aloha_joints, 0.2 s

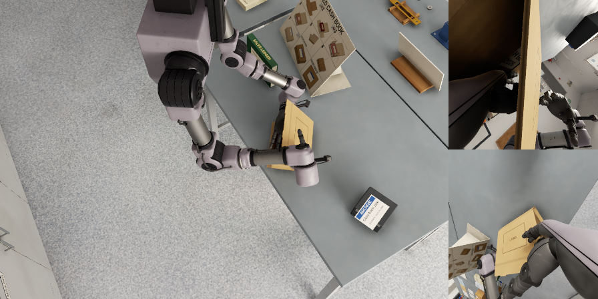R joints 6 4 104 54 -109 89, 404 -97 207, -27 96 -11, 16 -6 -98, 96, tips 16 -12 123, 26 105 124, 5 106 125, -16 103 123, -40 102 103. L joints 7 -3 56 90 -91 64, 357 -24 123, -1 -76 65, 2 65 76, 39, tips 26 -84 91, 30 -138 103, 5 -137 117, -19 -136 106, -44 -122 85. Torso joints 614. Base. Camera 317 -881 1581, -12 46 -88, 99 17 -5
[0.121, -0.053, 0.982, 1.571, -1.583, 1.110, 0.41, 0.026, -0.084, 0.091, 0.030, -0.138, 0.103, 0.005, -0.137, 0.117, -0.019, -0.136, 0.106, -0.044, -0.122, 0.085, 0.106, 0.061, 1.812, 0.945, -1.906, 1.552, 1.00, 0.016, -0.012, 0.123, 0.026, 0.105, 0.124, 0.005, 0.106, 0.125, -0.016, 0.103, 0.123, -0.040, 0.102, 0.103, 0.614, 0.000, 0.000, 0.000]

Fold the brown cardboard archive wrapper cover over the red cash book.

[0.106, -0.050, 1.009, 1.568, -1.578, 1.120, 0.42, 0.026, -0.084, 0.090, 0.030, -0.141, 0.101, 0.005, -0.138, 0.117, -0.019, -0.139, 0.103, -0.045, -0.122, 0.085, 0.105, 0.062, 1.812, 0.946, -1.908, 1.553, 1.00, 0.015, -0.013, 0.123, 0.026, 0.106, 0.124, 0.005, 0.107, 0.125, -0.017, 0.108, 0.121, -0.040, 0.101, 0.103, 0.614, 0.000, 0.000, 0.000]
